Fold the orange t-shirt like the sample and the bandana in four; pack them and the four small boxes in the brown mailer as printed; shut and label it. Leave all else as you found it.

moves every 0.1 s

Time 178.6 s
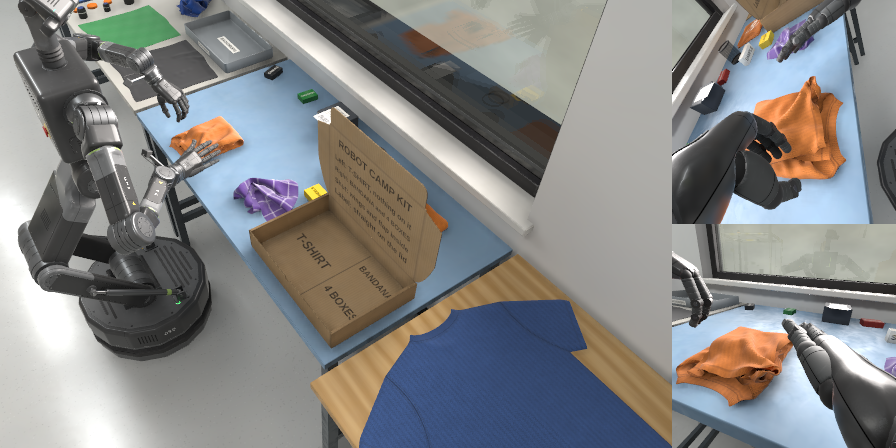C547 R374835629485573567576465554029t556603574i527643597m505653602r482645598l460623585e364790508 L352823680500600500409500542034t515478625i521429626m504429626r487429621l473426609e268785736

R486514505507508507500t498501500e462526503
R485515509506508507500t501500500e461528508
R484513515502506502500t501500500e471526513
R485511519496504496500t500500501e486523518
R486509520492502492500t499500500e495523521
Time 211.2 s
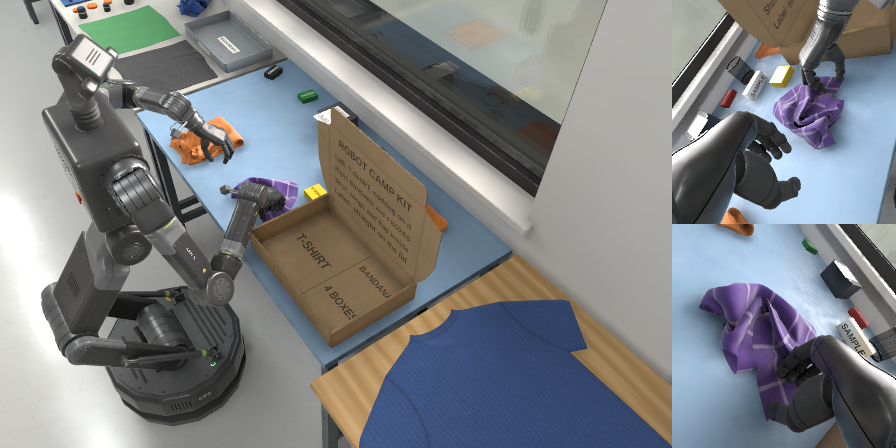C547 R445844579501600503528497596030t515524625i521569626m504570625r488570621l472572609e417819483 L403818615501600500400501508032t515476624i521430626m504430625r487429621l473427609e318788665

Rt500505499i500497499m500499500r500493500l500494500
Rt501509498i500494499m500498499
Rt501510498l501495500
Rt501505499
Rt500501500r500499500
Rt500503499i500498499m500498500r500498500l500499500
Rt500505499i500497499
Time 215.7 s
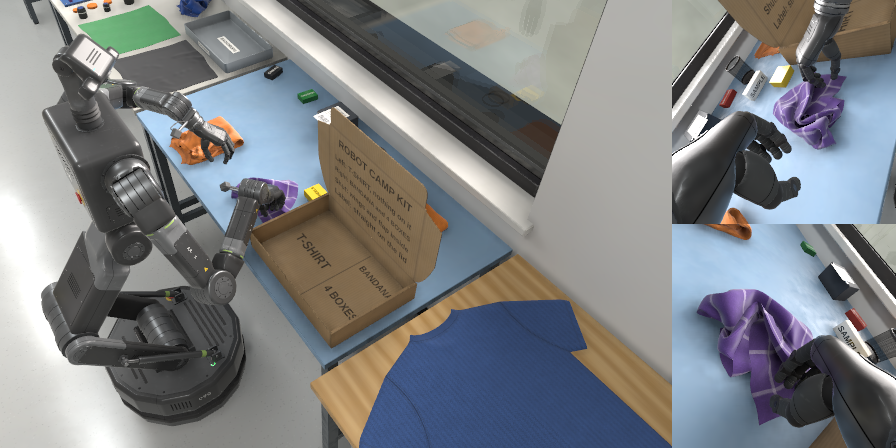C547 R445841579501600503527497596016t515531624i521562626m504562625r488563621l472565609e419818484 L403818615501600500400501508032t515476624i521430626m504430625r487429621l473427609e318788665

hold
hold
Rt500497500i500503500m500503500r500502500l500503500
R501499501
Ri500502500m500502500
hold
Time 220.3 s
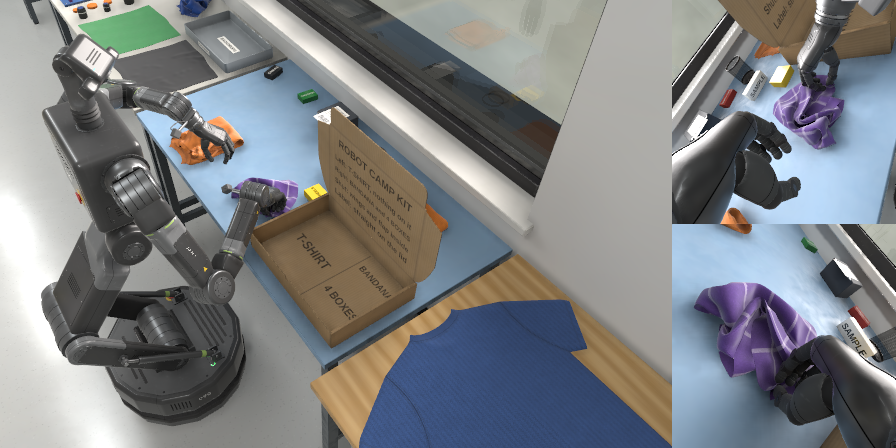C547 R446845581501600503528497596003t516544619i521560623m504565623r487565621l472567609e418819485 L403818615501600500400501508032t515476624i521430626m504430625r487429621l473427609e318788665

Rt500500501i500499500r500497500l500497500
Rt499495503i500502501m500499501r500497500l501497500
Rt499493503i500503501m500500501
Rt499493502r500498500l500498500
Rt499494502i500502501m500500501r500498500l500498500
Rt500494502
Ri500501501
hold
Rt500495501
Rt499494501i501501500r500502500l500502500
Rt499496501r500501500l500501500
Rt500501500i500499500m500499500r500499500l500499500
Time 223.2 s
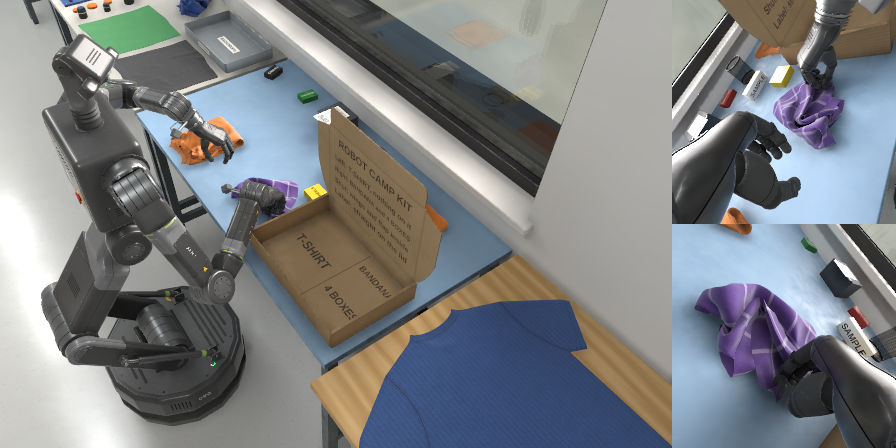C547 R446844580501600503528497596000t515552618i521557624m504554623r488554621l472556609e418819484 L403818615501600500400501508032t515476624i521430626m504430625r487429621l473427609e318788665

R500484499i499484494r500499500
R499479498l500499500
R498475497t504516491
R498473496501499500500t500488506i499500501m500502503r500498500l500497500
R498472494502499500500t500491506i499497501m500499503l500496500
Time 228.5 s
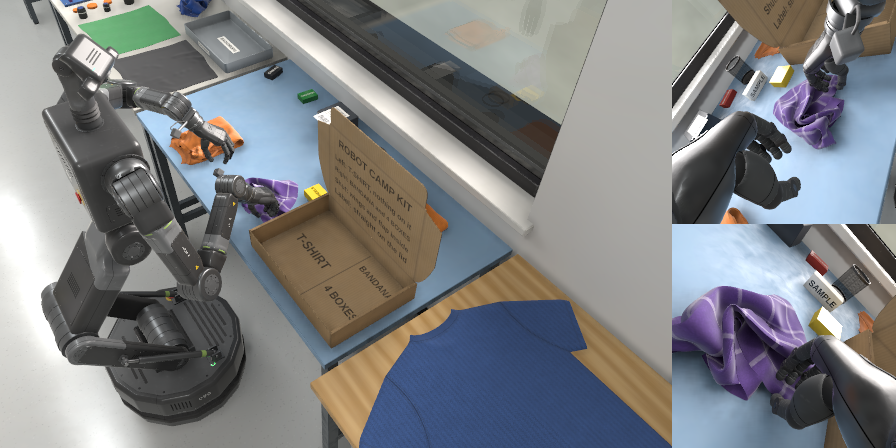C547 R440845580500600500575500566016t516534623i521564624m504568625r487564621l472566610e407825492 L403818615501600500400501508032t515476624i521430626m504430625r487429621l473427609e318788665

Rt501513496i500493498m500496499r500498500l500498500
Rt501512496i500493498m500496499
Rt501512495i500493498m500495499r500498500l500498500
Rt501507497r500498500l500498500
Rt501511496i500493498m500496499r500498500l500498500
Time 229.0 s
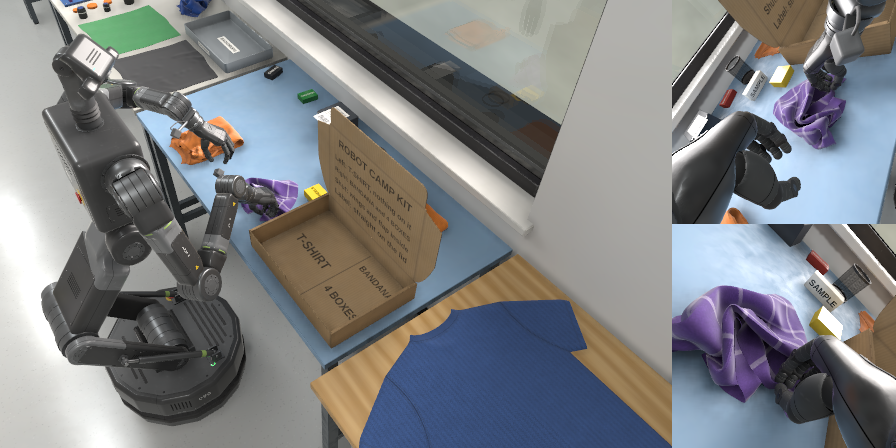C547 R440845580500600500575500566000t516545619i521559623m504562623r487562621l472563610e407825492 L403818615501600500400501508032t515476624i521430626m504430625r487429621l473427609e318788665

Rt501510496i499492498m500497499r500498500l500498500
Rt502515493i499489497m500496499r500498500l501498500
Rt502514494m500496500r500497500l501497500
Rt502517491i500487495m500496499
Rt502517492i500486495m500496499r500497500l500498500
Rt503519491i499484495m500496499l500498500
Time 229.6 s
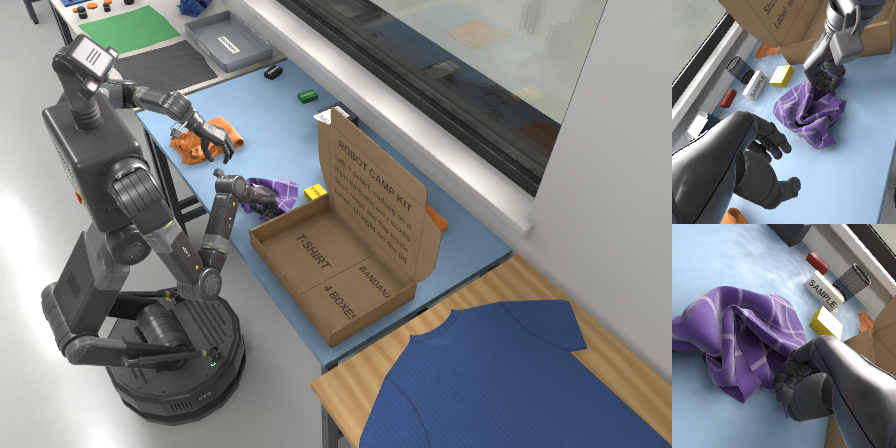C547 R440845580500600500575500566000t516548620i522559624m504557623r487557621l473559610e407825492 L403818615501600500400501508032t515476624i521430626m504430625r487429621l473427609e318788665

hold
Rt503519490i499483494m501496499r500498500l500498500
Rt503521489i499482493m501495498r500498500l500497500
Rr500498500
Rm500494498
Rr500499500
hold
Ri499481493r500499500
Rt504522488
Rt504522488l500499500
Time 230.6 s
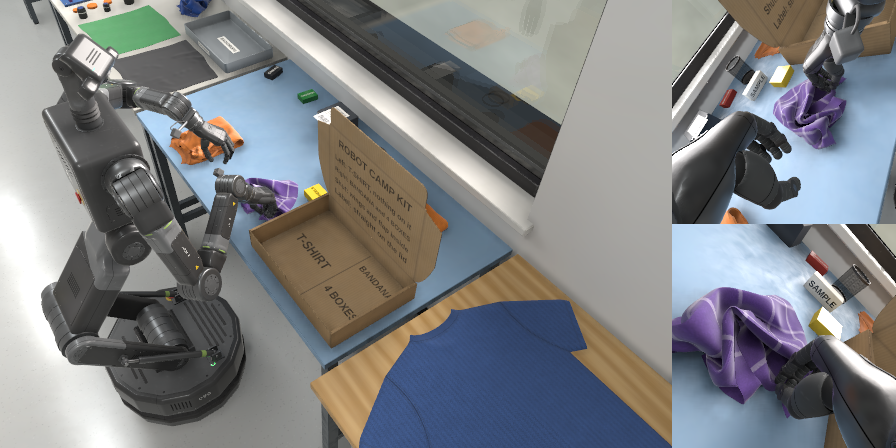C547 R440845580500600500575500566000t515547621i519558625m503556624r487553621l473555610e407825492 L403818615501600500400501508032t515476624i521430626m504430625r487429621l473427609e318788665

Ri501481492m501494497r500499500
Rt504523488
hold
R500497499
R499494499l500499500
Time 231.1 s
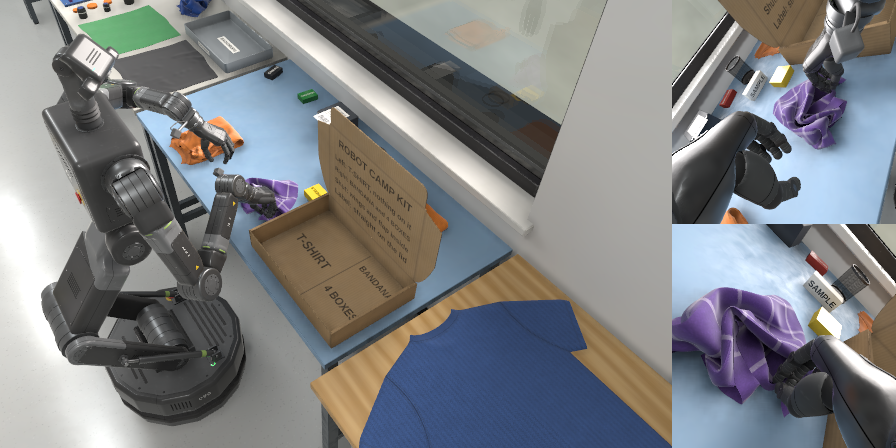C547 R440844580500600500575500566000t516548621i523558625m504555624r487552621l472554610e407825492 L403818615501600500400501508032t515476624i521430626m504430625r487429621l473427609e318788665

R500491499r500499500
R500490500
R500489500
R499490499
R499490499
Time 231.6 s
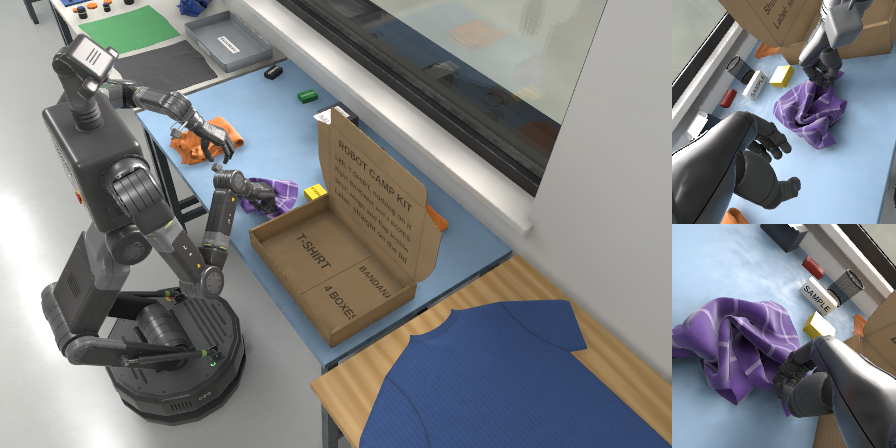C547 R440839580500600500575500566000t516548621i523558625m504555624r487551621l472554610e408825493 L403818615501600500400501508032t515476624i521430626m504430625r487429621l473427609e318788665

R500491499
R500494499
hold
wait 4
R501500500
hold
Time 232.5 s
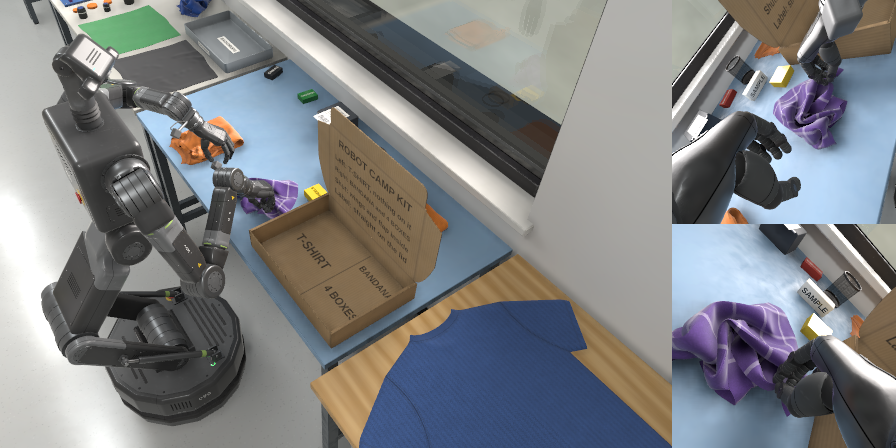C547 R440837579500600500575500566000t516548621i523558625m504555624r487551621l472554610e409825494 L403818615501600500400501508032t515476624i521430626m504430625r487429621l473427609e318788665

hold
R501499499
hold
hold
hold
R500496499
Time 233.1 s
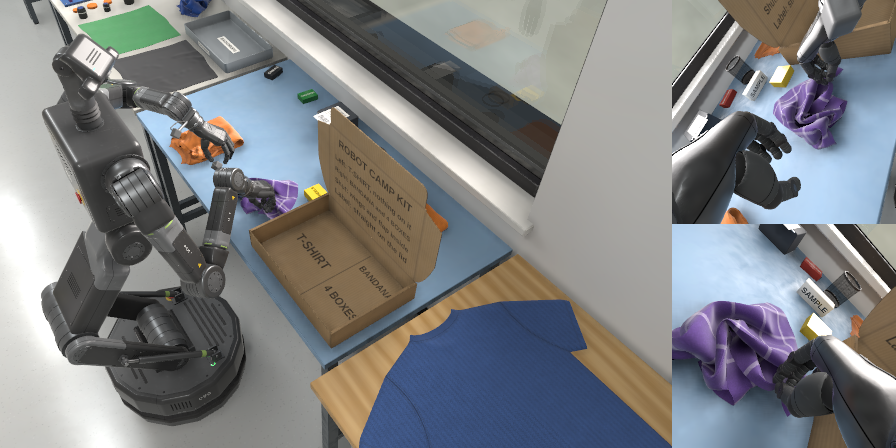C547 R440837579500600500575500566000t516548621i523558625m504555624r487551621l472554610e409824494 L403818615501600500400501508032t515476624i521430626m504430625r487429621l473427609e318788665

R500493497500499499500
R500489496501497499500
R500486495501496499500
R500483493501496499500
R499482492501495499500
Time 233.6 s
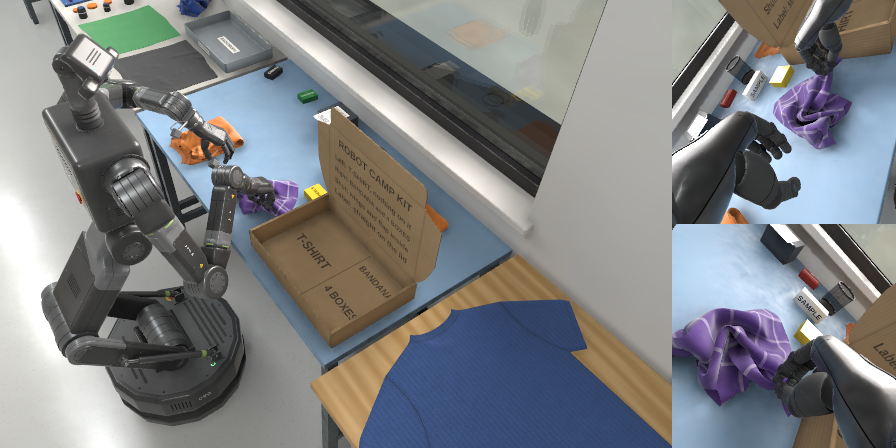C547 R440830577502600502571498570000t516548621i523558625m504555624r487551621l472554610e411823493 L403818615501600500400501508032t515476624i521430626m504430625r487429621l473427609e318788665

R500481492501495499500
R501481492501496499500
R500481492501495499500m501494497
R501481492501495499500
R501482492501495499500
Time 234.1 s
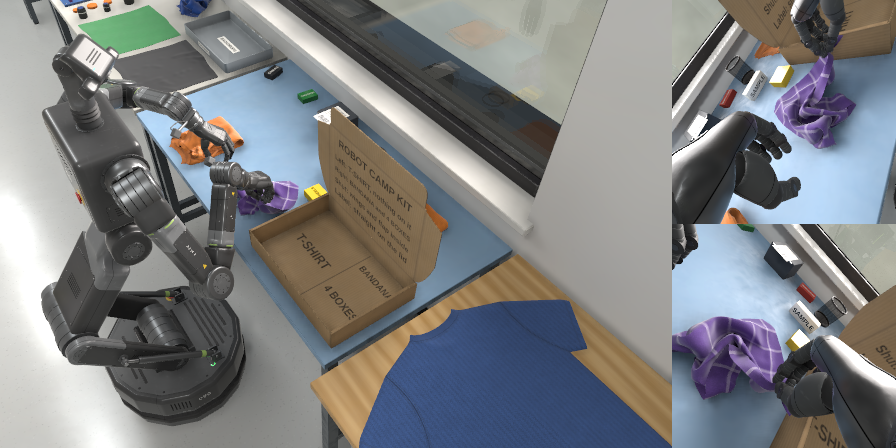C547 R440820572504600504564495576000t516548621i523558625m505555624r487551621l472554610e416821490 L403818615501600500400501508032t515476624i521430626m504430625r487429621l473427609e318788665

R501482492502495499500
R501481492502495499500
R502481491502495499500
R502482491502495499500
R502482491502495499500
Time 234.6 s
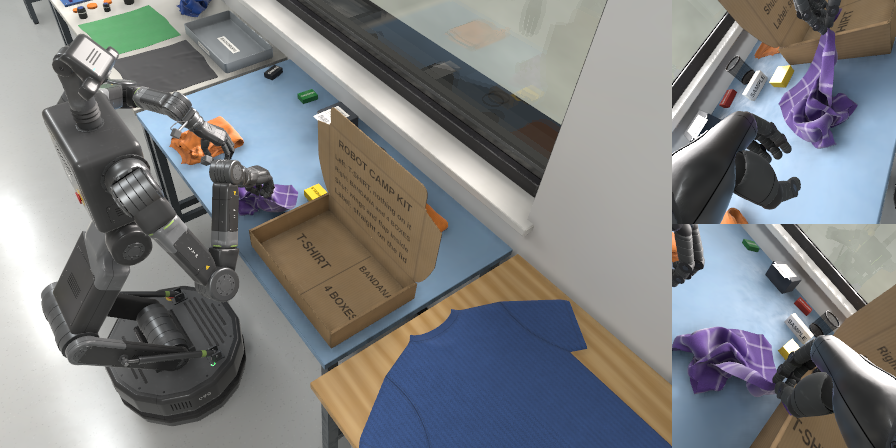C547 R441810568505600508557490582000t516548621i523558625m505555624r487551621l472554610e420818488 L403818615501600500400501508032t515476624i521430626m504430625r487429621l473427609e318788665

R502482491502495498500
R502482492502495499500
R503483492502495499500
R503485493502496499500
R502488494502497499500
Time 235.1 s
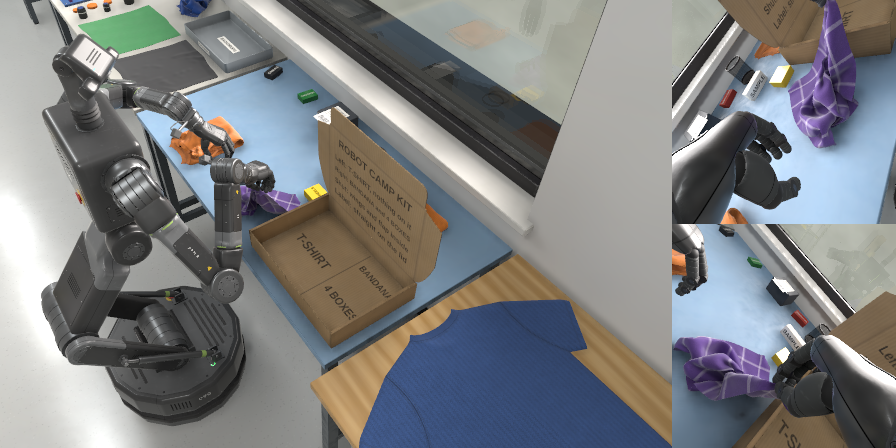C547 R443802564507599512549486586000t516548621i523558625m505555624r487551621l472554610e425815485 L403818615501600500400501508032t515476624i521430626m504430625r487429621l473427609e318788665

R501492496501498499500
R501496498
R500498499500499500500
R500499500
hold
hold
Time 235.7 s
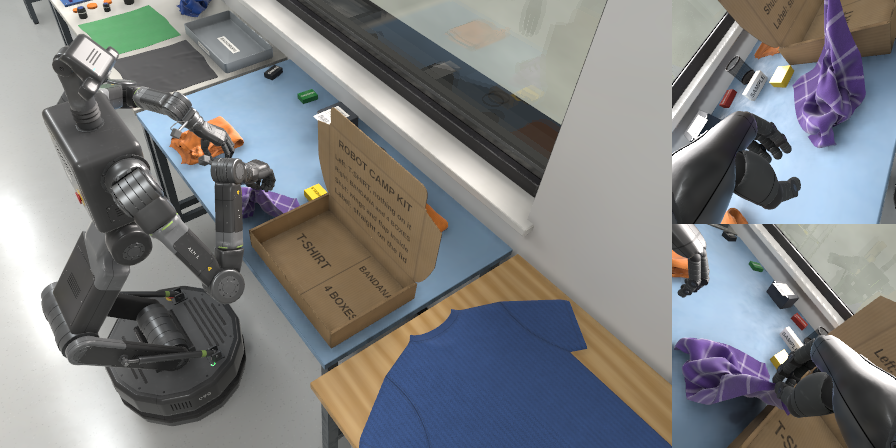C547 R443800563507599513547485587000t516548621i523558625m505555624r487551621l472554610e426814484 L403818615501600500400501508032t515476624i521430626m504430625r487429621l473427609e318788665

hold
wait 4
R501496502
R503492504
R505489506500499500500
R506486508e519487508
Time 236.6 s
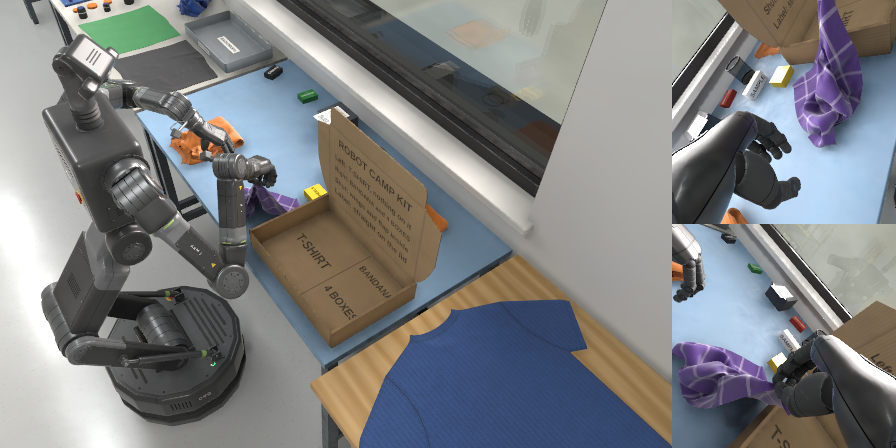C547 R444797565507599513547485587000t516548621i523558625m505555624r487551621l472554610e429813487 L403818615501600500400501508032t515476624i521430626m504430625r487429621l473427609e318788665

R506483511500499500500e525481505
R507481511500498500500e527477505
R506481511e525477505
R505481511500498500500e523476506
R505480512e521477507
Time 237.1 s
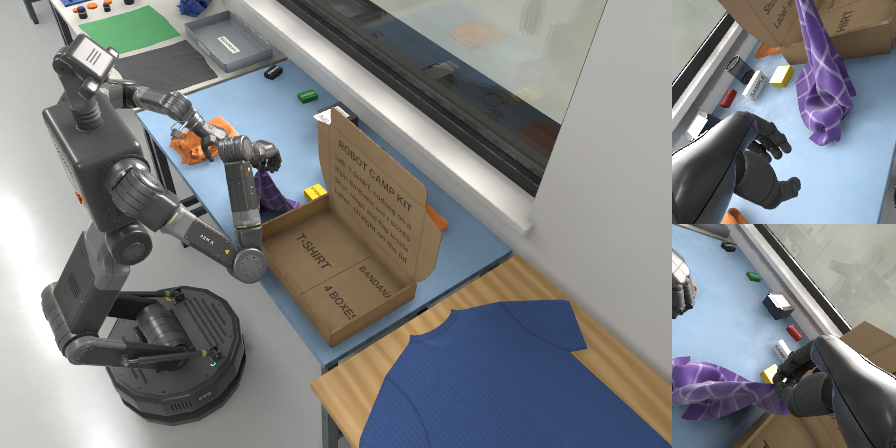C547 R448787571507599513544485589000t516548621i523558625m505555624r487551621l472554610e442801490 L403818615501600500400501508032t515476624i521430626m504430625r487429621l473427609e318788665

R504480512501499500500e517480511
R503480511501499500500e516481510
R502481511501498500500e515480508
R502481511e513482511
R501480512501499500500e510486515
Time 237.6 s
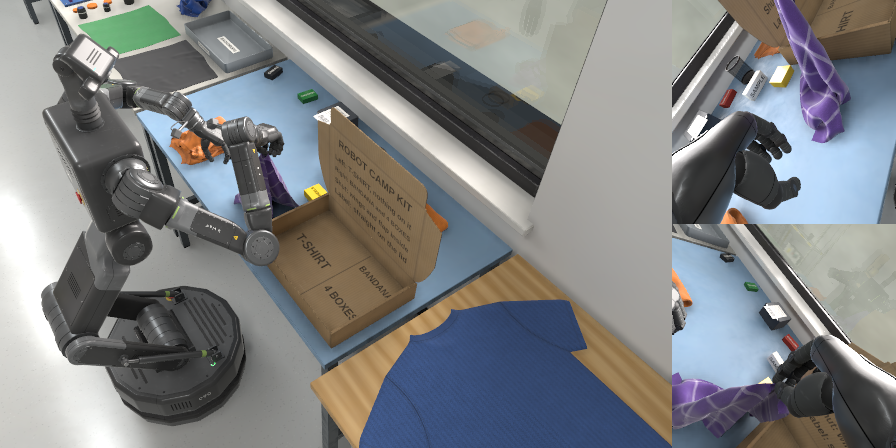C547 R449777578506599514542485589000t516548621i523558625m505555624r487551621l472554610e451790496 L403818615501600500400501508032t515476624i521430626m504430625r487429621l473427609e318788665

R500480512502499499500e510484513
R500480513502499499500e511480509
R500480512e510481512
R499480512501499500500e507484516
R498480512501498499500e507482513
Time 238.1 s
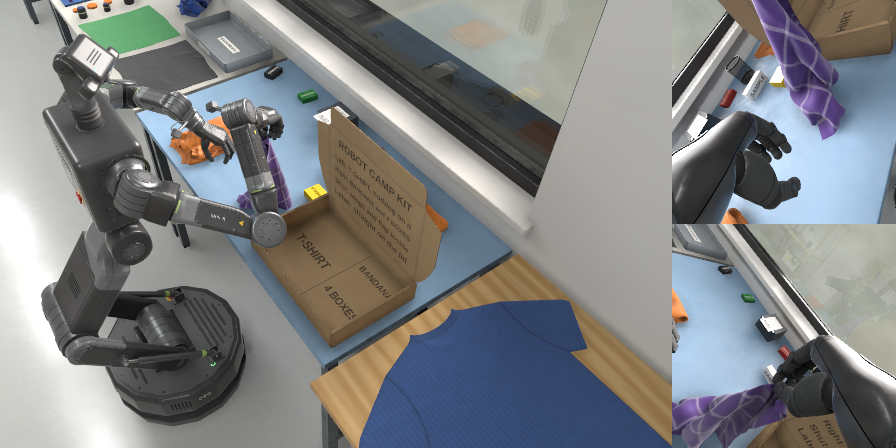C547 R449767585507598516540482590000t516548621i523558625m505555624r487551621l472554610e456781503 L403818615501600500400501508032t515476624i521430626m504430625r487429621l473427609e318788665

R498480512502499499500e508478508
R498480511502499500500e507480509
R498479510
R498478509502499499500
R498479509
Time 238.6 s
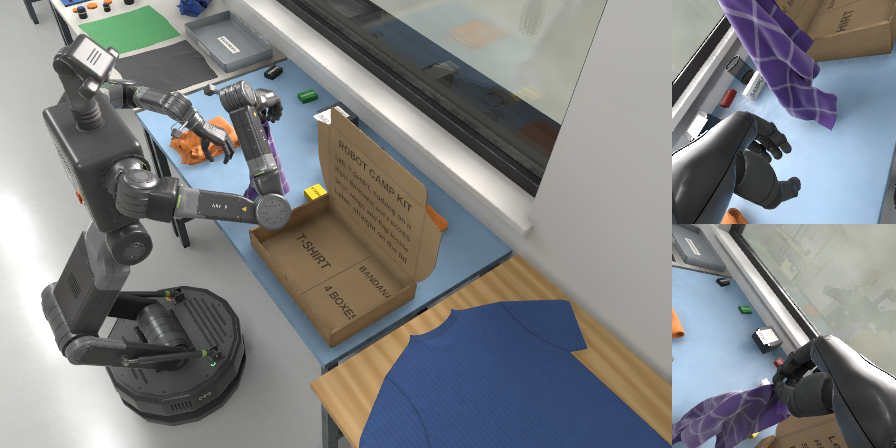C547 R449756591508598519538479590000t516548621i523558625m505555624r487551621l472554610e459771510 L403818615501600500400501508032t515476624i521430626m504430625r487429621l473427609e318788665

R498479508502500499500e504482508
R497478507502500499500e505477503
R498480506502500499500e504481502
R498481505502500499500e501486508
R498486504502500499500e500492507
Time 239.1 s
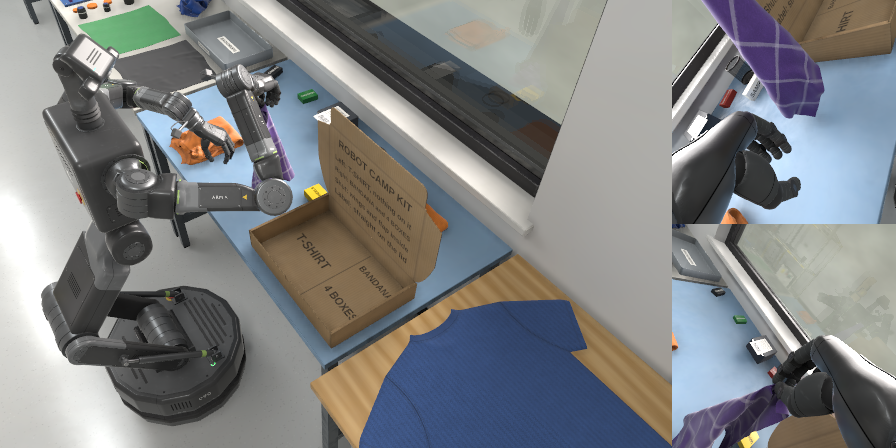C547 R448746595509597522538476589000t516548621i523558625m505555624r487551621l472554610e461761514 L403818615501600500400501508032t515476624i521430626m504430625r487429621l473427609e318788665

R498489503
R498494501501500500500
R499497499
hold
hold
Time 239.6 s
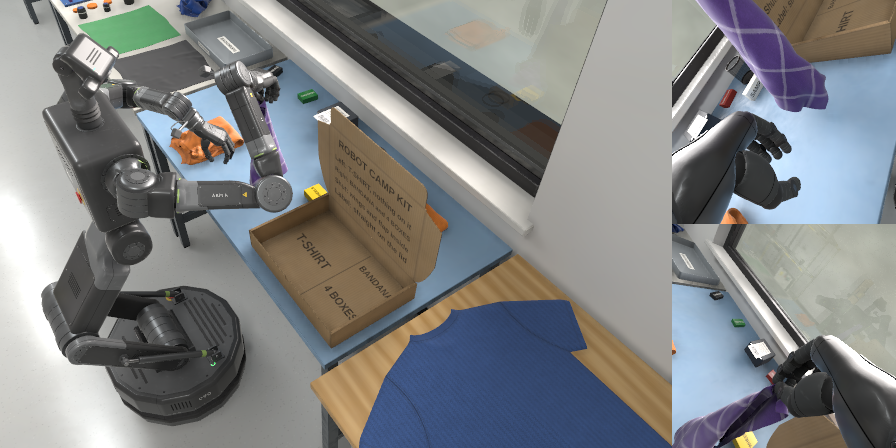C547 R448744596510597523538475589000t516548621i523558625m505555624r487551621l472554610e461759515 L403818615501600500400501508032t515476624i521430626m504430625r487429621l473427609e318788665

hold
hold
R499499499
hold
hold
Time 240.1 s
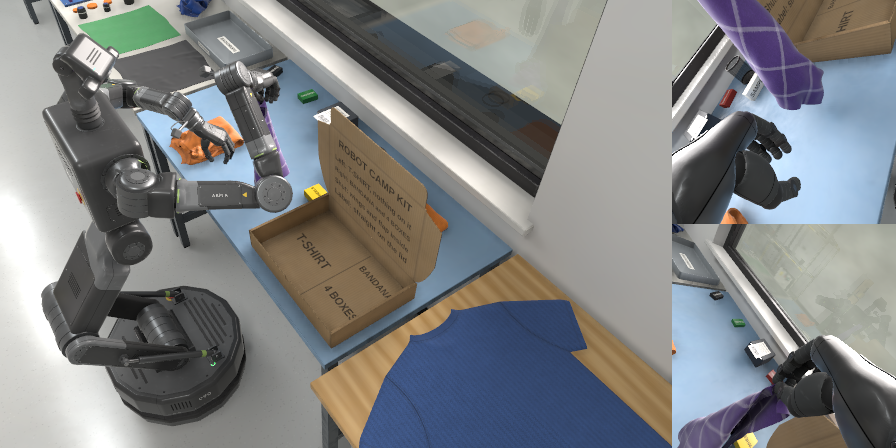C547 R448744596510597523538475589000t516548621i523558625m505555624r487551621l472554610e461759515 L403818616501600500400501508032t515476624i521430626m504430625r487429621l473427609e318788665

hold
hold
R499499499
hold
hold
